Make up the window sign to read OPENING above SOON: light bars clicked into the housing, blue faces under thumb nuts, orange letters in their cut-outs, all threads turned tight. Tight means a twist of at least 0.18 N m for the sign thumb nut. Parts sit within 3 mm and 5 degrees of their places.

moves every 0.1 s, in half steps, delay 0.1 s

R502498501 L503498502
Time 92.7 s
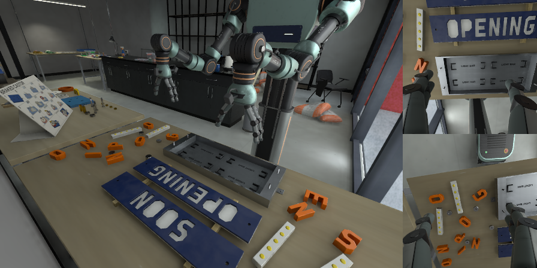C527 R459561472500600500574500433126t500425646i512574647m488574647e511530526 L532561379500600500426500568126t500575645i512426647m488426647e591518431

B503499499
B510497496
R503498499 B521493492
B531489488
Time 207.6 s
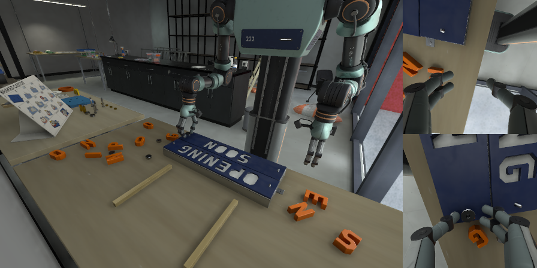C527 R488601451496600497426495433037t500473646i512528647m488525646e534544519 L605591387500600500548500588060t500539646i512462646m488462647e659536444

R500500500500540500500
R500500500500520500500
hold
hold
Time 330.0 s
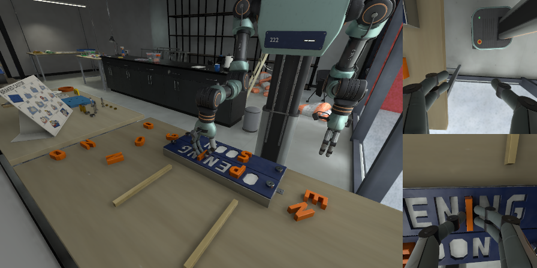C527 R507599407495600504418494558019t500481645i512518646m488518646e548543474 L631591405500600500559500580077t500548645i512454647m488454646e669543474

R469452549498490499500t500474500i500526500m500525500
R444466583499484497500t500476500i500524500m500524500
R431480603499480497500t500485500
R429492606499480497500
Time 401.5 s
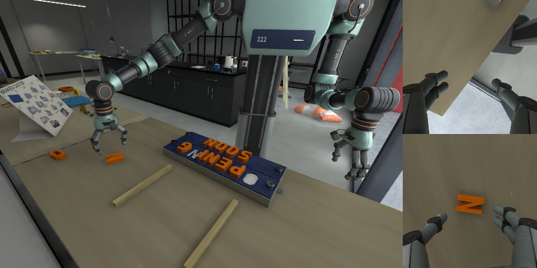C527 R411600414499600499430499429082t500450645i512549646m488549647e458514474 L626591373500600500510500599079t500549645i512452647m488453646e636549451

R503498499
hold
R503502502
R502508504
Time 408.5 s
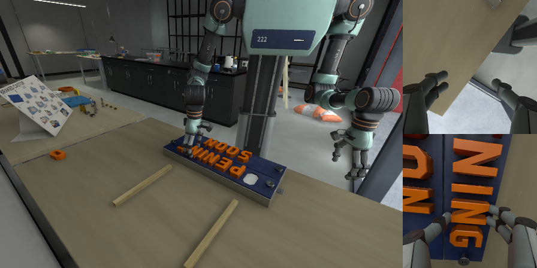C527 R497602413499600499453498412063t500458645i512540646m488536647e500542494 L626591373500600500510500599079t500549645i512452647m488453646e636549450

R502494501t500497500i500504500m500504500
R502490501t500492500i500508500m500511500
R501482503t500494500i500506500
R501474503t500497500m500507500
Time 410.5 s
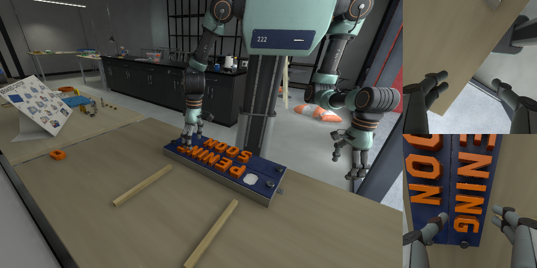C527 R497592413500600499454499411079t500451645i512548646m488548647e494540493 L626591373500600500510500599079t500549645i512452647m488453646e636549450

B494481504
B490471505
B487462507
B484455509
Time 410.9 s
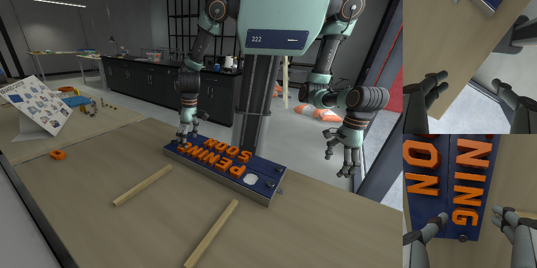C527 R488591417499600499456499410079t500451645i512548646m488548647e482540497 L617592379500600500509500600079t500549645i512452647m488453646e626549457

B482447511
B481443512
B480439513
B478436513
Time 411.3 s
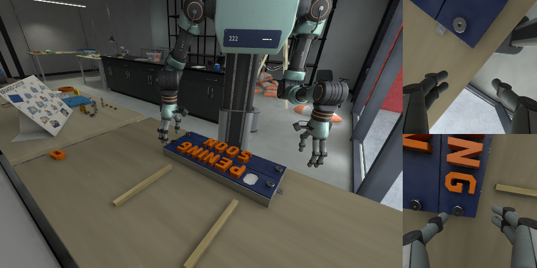C527 R467591426500600499459499409079t500451645i512548646m488548647e459540505 L597591392500600500505500600079t500549645i512452647m488453646e604549470

B478435513
B479437512
B479439512
B480443512
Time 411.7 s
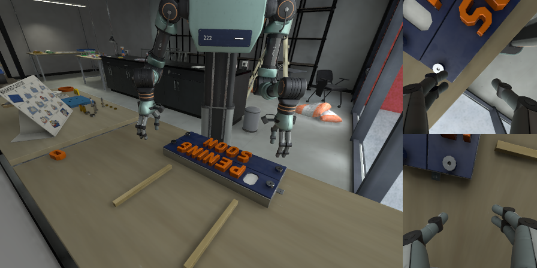C527 R442592435500600499462499407079t500451645i512548646m488548647e432540513 L574591406500600500501500600079t500549645i512452647m488453646e578549484

B483448511
B485455509
B487462508
B490470506
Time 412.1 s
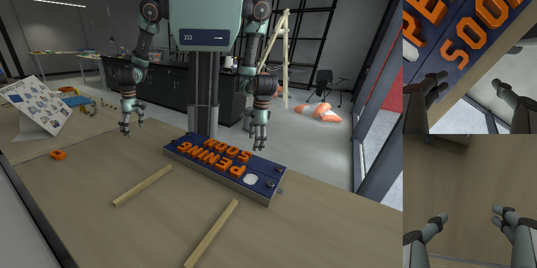C527 R426592440500600499465499406079t500451645i512548646m488548647e416540518 L558591415500600500499500600079t500549645i512452647m488453646e562549492

B494481504
B496490502
hold
hold
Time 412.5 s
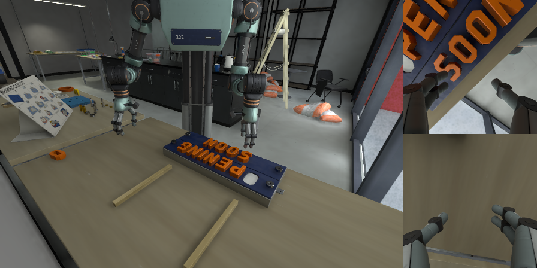C527 R419592442500600499466499406079t500451645i512548646m488548647e407540520 L552591418500600500498500600079t500549645i512452647m488453646e554549496

hold
hold
hold
hold
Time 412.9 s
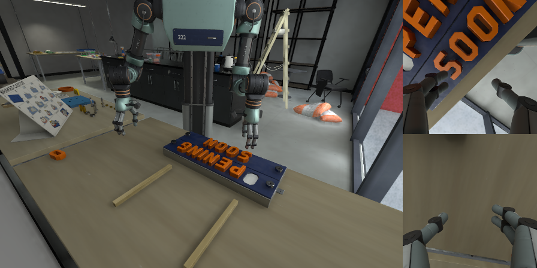C527 R420591441500600499466499406079t500451645i512548646m488548647e407540520 L553592418500600500498500600079t500549645i512452647m488453646e554549496

hold
R503498502
hold
hold
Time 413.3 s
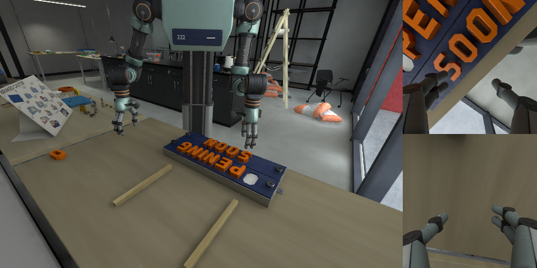C527 R420592442500600499466499406079t500451645i512548646m488548647e407540520 L553591418500600500498500600079t500549645i512452647m488453646e553549496

R485498497500492500500t500499501
R460496488500476500500
R429498477500458500500
R401500468500444500500
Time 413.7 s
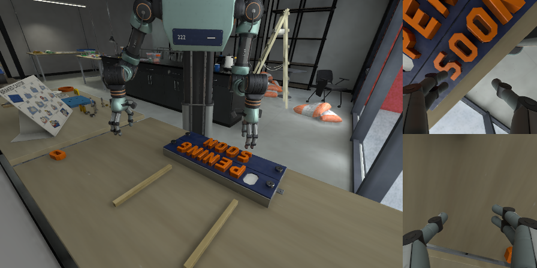C527 R414591440500600499478499403080t500450646i512548646m488548647e401537519 L553591418500600500498500600079t500549645i512452647m488453646e553549496

R386498462498436499500
R382496460498432499500
R384496461499432502500
R386496462499432502500
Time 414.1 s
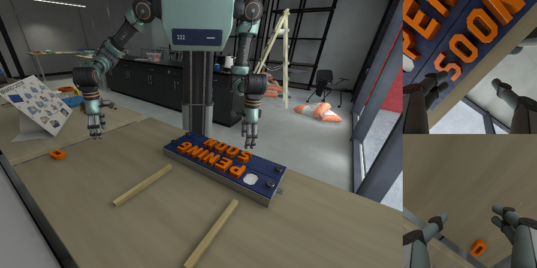C527 R389592431501600499525499403080t500450646i512548646m488548647e381523511 L552591418500600500498500600079t500549645i512452647m488453646e553549496

R384498461499430502500
R387500460499432502500
R389510461499432502500
R398528465499436502500
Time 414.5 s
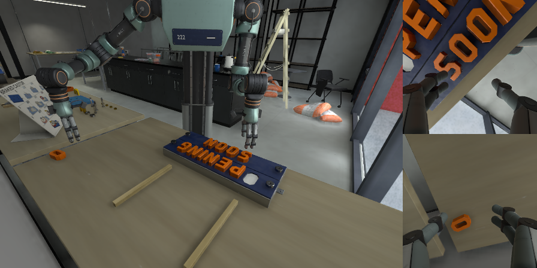C527 R364592422501600499569498428080t500450646i512548646m488548647e376518501 L553591418500600500498500600079t500549645i512452647m488453646e553549496

R426538474499448502500
R460536488499464502500
R485524497501478503500
hold
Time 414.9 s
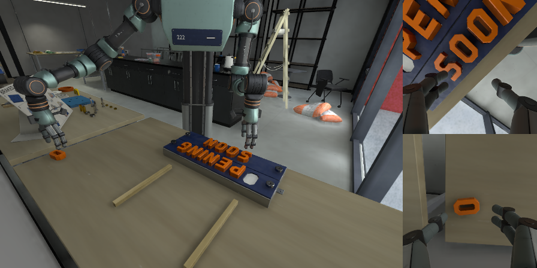C527 R349600417502600499590498456080t500450646i512548646m488548647e380522488 L552591418500600500498500600079t500549645i512452647m488453646e553549496

hold
R503498502
hold
R500504500
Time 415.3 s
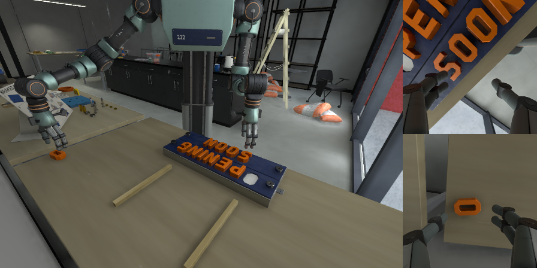C527 R349600417501600500590499457080t500450646i512548646m488548647e381522488 L553591418500600500498500600079t500549645i512452647m488453646e553549496

R499510502
R498518503
R497528505
R498532503
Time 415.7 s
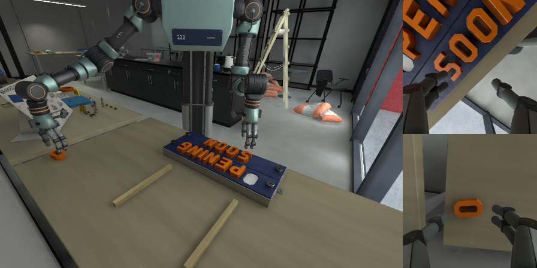C527 R348604417501600500590498457080t500450646i512548646m488548647e382523486 L553591418500600500498500600079t500549645i512452647m488453646e553549496

R501532503
R501528503
R502518501
R502506501
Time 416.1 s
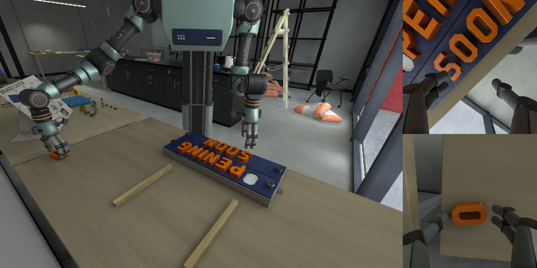C527 R348611418502600500590498456080t500450646i512548646m488548647e385525483 L553591418500600500498500600079t500549645i512452647m488453646e553549496

hold
R502498504
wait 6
R503494502t500505500i500495500m500495500
R502494504500498500500
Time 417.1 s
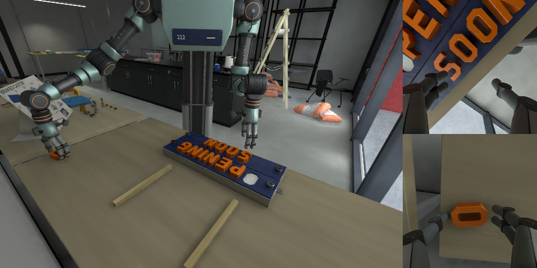C527 R348612417501600500590499457080t500450646i512548646m488548647e386525482 L553591418500600500498500600079t500549645i512452647m488453646e553549496

R501496503i500495500m500495500
Rt500503500i500495500m500495500
R502496501i500495500m500495500
Rt500502500i500495500m500495500
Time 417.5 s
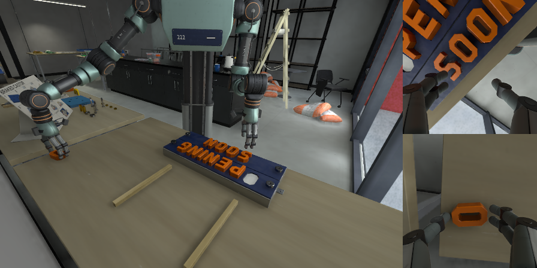C527 R348611418502600500590498457070t500455646i512542646m488542647e385525482 L553591418500600500498500600079t500549645i512452647m488453646e553549496

Rt500504500i500495500m500495500
Rt500504500i500495500m500495500
Rt500504500i500495500m500495500
Rt500501500i500499500m500499500
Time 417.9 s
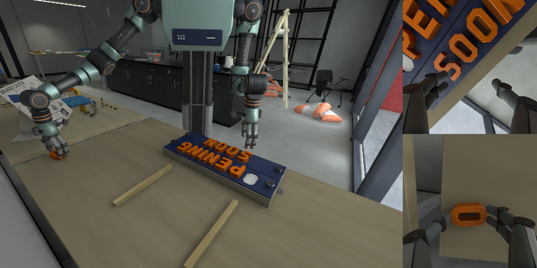C527 R348611418501600500590499457061t500458646i512536647m488537647e385525482 L553591418500600500498500600079t500549645i512452647m488453646e553549496

Rt500509499i500495499m500494499
Rt500517497i500489498m500489498
R502492501t500522495i500485497m500485497
R502484501m500485497
R502468501497500501500t500521496i500483497m500482497
R503450502
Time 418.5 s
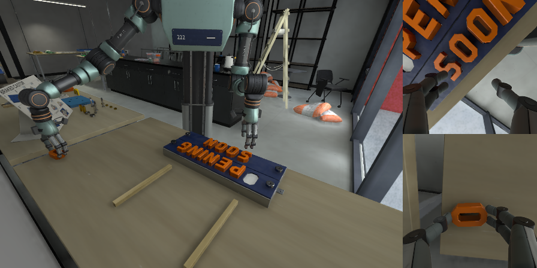C527 R348608417501600499590498457058t500461645i512536646m488536647e384524484 L553591418500600500498500600079t500549645i512452647m488453646e553549496

R502430504
R502420504
R502430501
R503456502
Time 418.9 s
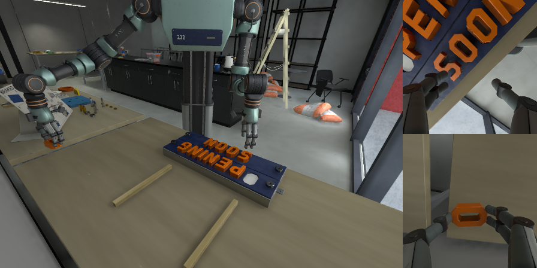C527 R348594418501600498590498457058t500461645i512535646m488536647e377519491 L553591418500600500498500600079t500549645i512452647m488453646e553549496

R503478502
R502490501
hold
hold
hold
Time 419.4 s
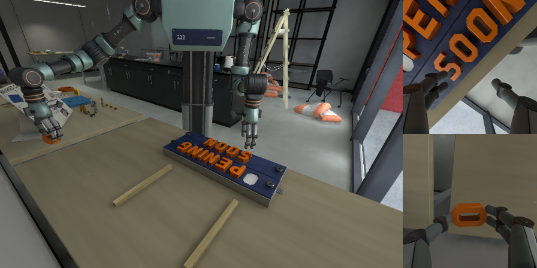C527 R348591418501600499590498457058t500461645i512535646m488536647e376517491 L553591418500600500498500600079t500549645i512452647m488453646e553549496

B500506501
B500517504
B499529506
B499540509
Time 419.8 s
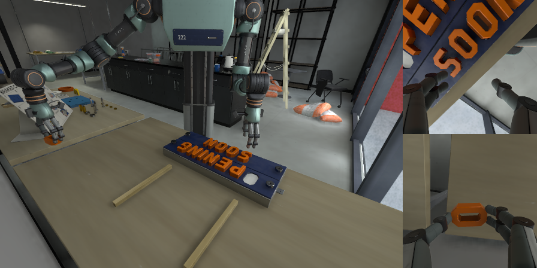C527 R354592416502600499591497458058t500461645i512535646m488536647e383517490 L559591418501600500497500600079t500549645i512452647m488453646e561549497

B499549511
B499557513
B498561514
B498564514
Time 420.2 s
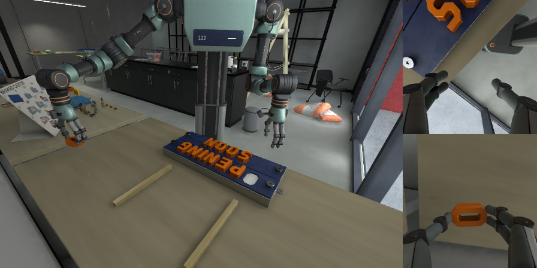C527 R383591411501600499592498462058t500461645i512535646m488536647e407517486 L588592421500600500493500600079t500549645i512452647m488453646e585549499

B498565514
B498564514
B498561514
B498555513
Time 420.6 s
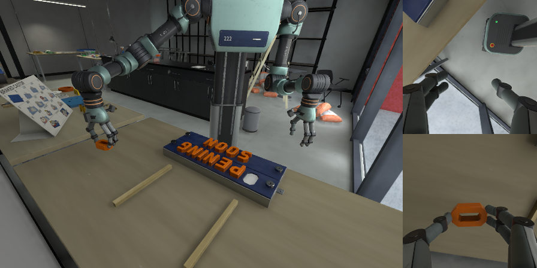C527 R416591407501600499594498466058t500461645i512535646m488536647e437517483 L619591425500600500489500599079t500549645i512452647m488453646e613549503

B499546511
B499538509
B499527506
B500515504
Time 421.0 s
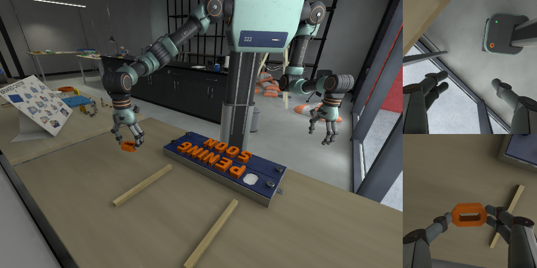C527 R435591405501600499595499468058t500461645i512535646m488536647e452517481 L638592429499600500486500599079t500549645i512452647m488453646e628549506

hold
hold
hold
hold
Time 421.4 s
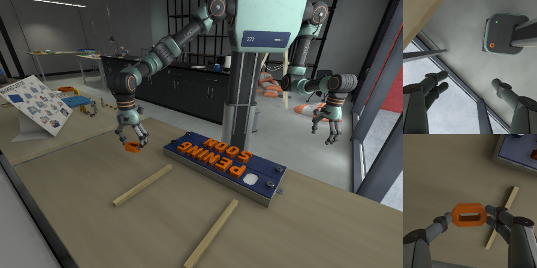C527 R437591404502600499595498468058t500461645i512535646m488536647e456517481 L640591429500600500486500599079t500549645i512452647m488453646e632549507

hold
hold
R529494496500492500500
R554498488500482500500
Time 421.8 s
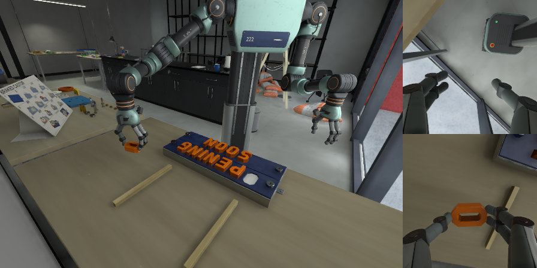C527 R439591404502600499596498471058t500461645i512535646m488536647e457518480 L641591429500600500486500599079t500549645i512452647m488453646e632549507

R584498479500472500500
R610498472500464500500
R623496471500462500500
R623496471500462500500
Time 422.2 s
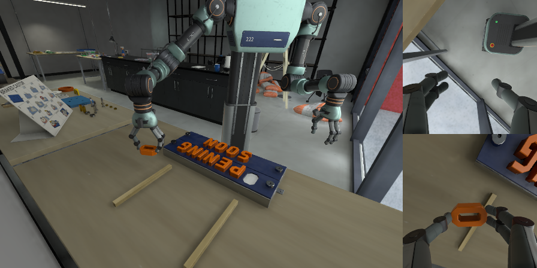C527 R461591398502600499600498495058t500461645i512535646m488536647e467527477 L640591429500600500486500599079t500549645i512452647m488453646e632549507

R620496472500462500500
R621496470500460500500
R619496469500460500500
R621496470500460500500
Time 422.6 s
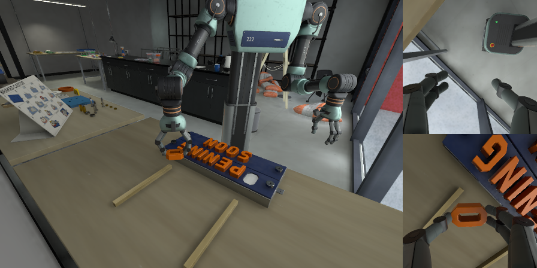C527 R483591392502600500598498521058t500461645i512535646m488536647e480535472 L640591429500600500486500599079t500549645i512452647m488453646e632549507

R618498471500462500500
R621498470500462500500
R620496472499462502500
R618498471499462502500
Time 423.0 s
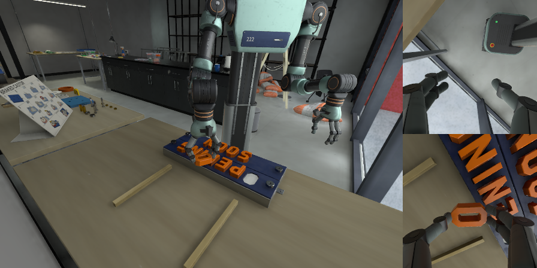C527 R512591384501600501586498551058t500461645i512535646m488536647e507540463 L641591429500600500486500599079t500549645i512452647m488453646e632549507

R620498472500460500500
R615496471498462499500
R615496471498464499500
R603500475500468500500
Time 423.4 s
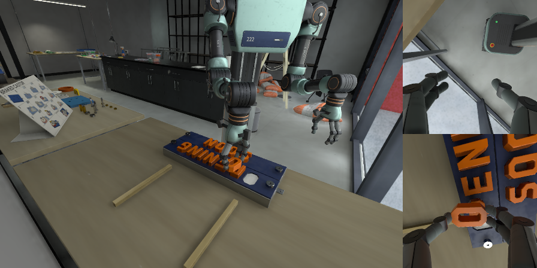C527 R535591378501600501570499571058t500461645i512535646m488536647e523538457 L641591429500600500486500599079t500549645i512452647m488453646e632549507

R574506482500480500500
R536512493 L499498502
R512508501498500499500
R499502502
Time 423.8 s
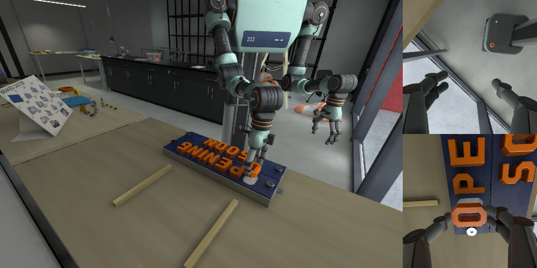C527 R549593374501600501561498579058t500461645i512535646m488536647e534533452 L641592429500600500486500599079t500549645i512452647m488453646e632549507

hold
hold
hold
hold
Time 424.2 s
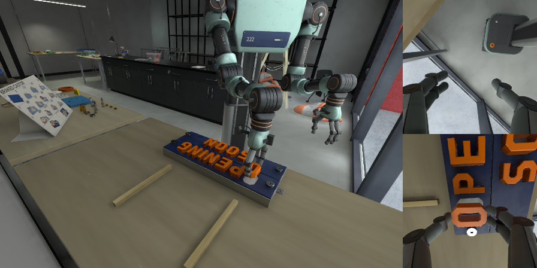C527 R549593374501600501561499579058t500461645i512535646m488536647e534533452 L641591429500600500486500599079t500549645i512452647m488453646e632549507

R498498503
R496498502
R496498502
hold
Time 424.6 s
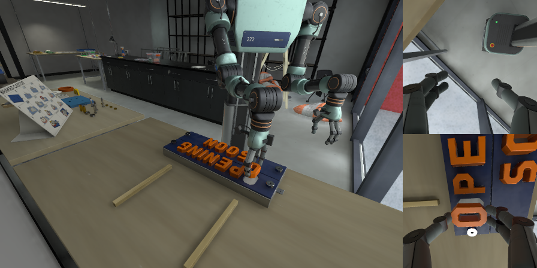C527 R548593374501600501561499579058t500461645i512535646m488536647e534533452 L641591429500600500486500599079t500549645i512452647m488453646e632549507

hold
R501510506500494500500t500524495i500481496m500479495
R504524508503492499500t500529493i500477495m500475494
R503526507503494499500t500530492
R501522503i500477494
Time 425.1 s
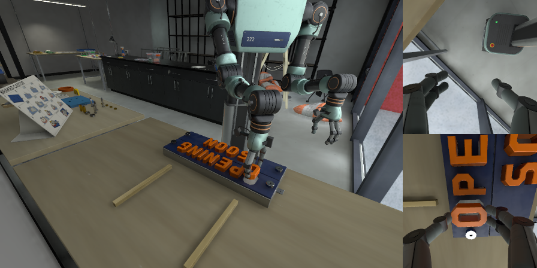C527 R549597375501600502558497581057t500461645i512535646m488536646e534533452 L641591429500600500486500599079t500549645i512452647m488453646e632549507

R499518502
R499516504
R499516504
R499516504
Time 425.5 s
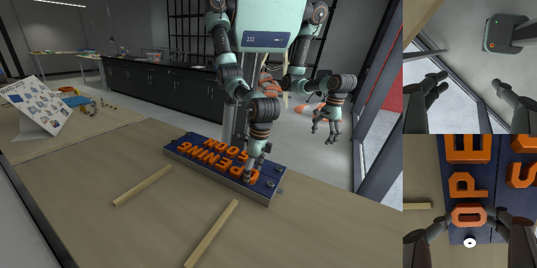C527 R549601375501600502557498582057t500461645i512534646m488536646e533533452 L641591429500600500486500599079t500549645i512452647m488453646e632549507

R499510504
hold
hold
R499506504t500523495i500483497m500481496
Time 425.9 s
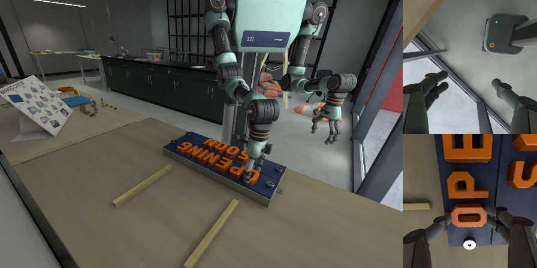C527 R549602375501600502557498582057t500461645i512534646m488536646e533532451 L641591429500600500486500599079t500549645i512452647m488453646e632549507

R501502503t500508499i500494499m500493499
R501500503499498502500t500499500i500501500m500501500
Rt500498500i500502500m500502500
R499496504t500497500i500503500m500503500
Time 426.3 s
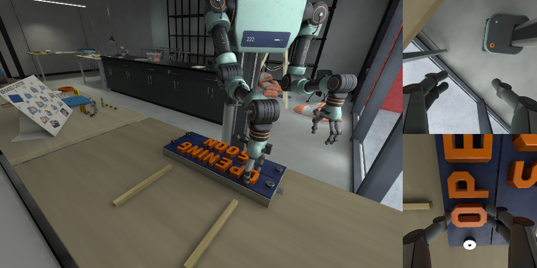C527 R549602375501600501557498582060t500459645i512536646m488537646e534533452 L641591429500600500486500599079t500549645i512452647m488453646e632549507

R501488503t500497500i500504500m500504500
R501472503t500492500i500510500m500509500
R499454504499502502500t500494500
R499432504t500497500m500505500
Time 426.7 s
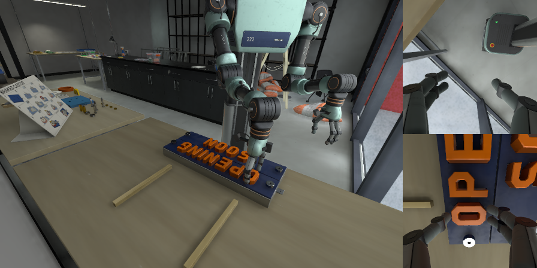C527 R549599375501600501557499582069t500455645i512540646m488542646e534533452 L641591429500600500486500599079t500549645i512452647m488453646e632549507

R501418503497504501500
R500432500
R499456502500504500500
R499478502
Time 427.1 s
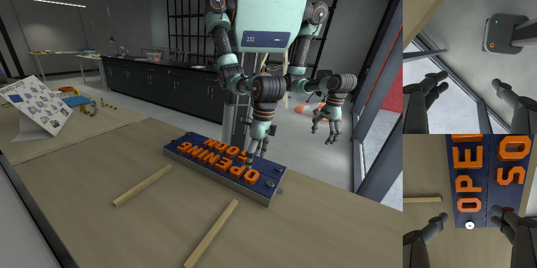C527 R549584375500600500559500581077t500452645i512546646m488546646e536533453 L641591429500600500486500599079t500549645i512452647m488453646e632549507

hold
hold
hold
hold
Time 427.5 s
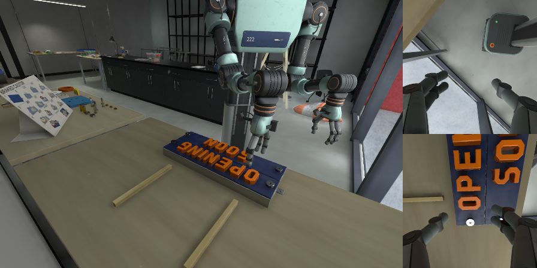C527 R549582375500600500560500580077t500452645i512546646m488546646e536533453 L641591429500600500486500599079t500549645i512452647m488453646e632549507

hold
hold
hold
hold
